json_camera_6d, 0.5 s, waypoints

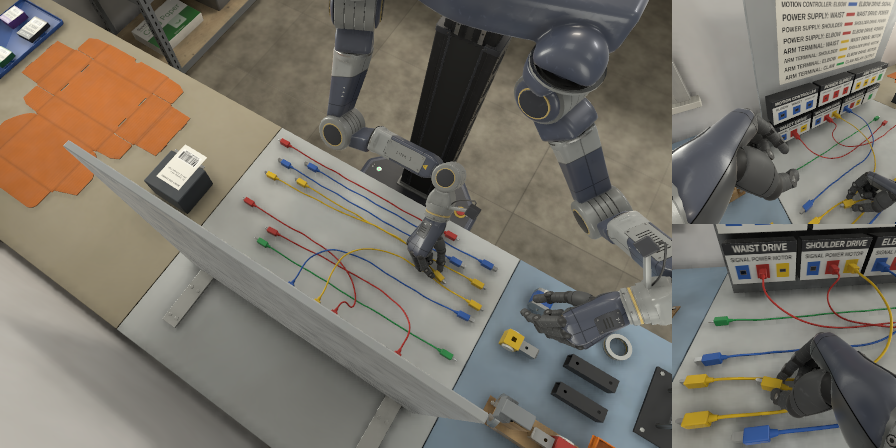R 244 115 1071, 36 76 54, -83 52 -19, 2, tips 15 34 125, 16 59 126, 7 43 73, -10 40 65, -21 40 58. L 354 147 779, -48 -2 88, 73 -56 39, 12, tips 15 -28 124, 15 -66 125, 7 -44 74, -10 -40 66, -21 -39 60. Base. Camera 1056, -3 -38 -92
{"right": {"position": [0.244, 0.115, 1.071], "rotation": [0.430, 0.380, -0.819, -0.830, 0.524, -0.192], "gripper": 0.002, "thumb": [0.015, 0.034, 0.125], "index": [0.016, 0.059, 0.126], "middle": [0.007, 0.043, 0.073], "ring": [-0.010, 0.040, 0.065], "little": [-0.021, 0.040, 0.058]}, "left": {"position": [0.354, 0.147, 0.779], "rotation": [-0.482, -0.828, -0.286, 0.733, -0.560, 0.387], "gripper": 0.012, "thumb": [0.015, -0.028, 0.124], "index": [0.015, -0.066, 0.125], "middle": [0.007, -0.044, 0.074], "ring": [-0.010, -0.040, 0.066], "little": [-0.021, -0.039, 0.060]}, "base": [0.000, 0.000, 0.000]}

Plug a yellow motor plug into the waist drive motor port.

{"right": {"position": [0.245, 0.111, 1.063], "rotation": [0.432, 0.383, -0.816, -0.828, 0.528, -0.190], "gripper": 0.000, "thumb": [0.017, 0.052, 0.118], "index": [0.020, 0.038, 0.118], "middle": [0.007, 0.043, 0.067], "ring": [-0.010, 0.040, 0.060], "little": [-0.020, 0.041, 0.054]}, "left": {"position": [0.354, 0.147, 0.779], "rotation": [-0.482, -0.828, -0.286, 0.733, -0.560, 0.387], "gripper": 0.012, "thumb": [0.015, -0.027, 0.124], "index": [0.015, -0.066, 0.125], "middle": [0.007, -0.044, 0.074], "ring": [-0.010, -0.040, 0.066], "little": [-0.021, -0.039, 0.060]}, "base": [0.000, 0.000, 0.000]}
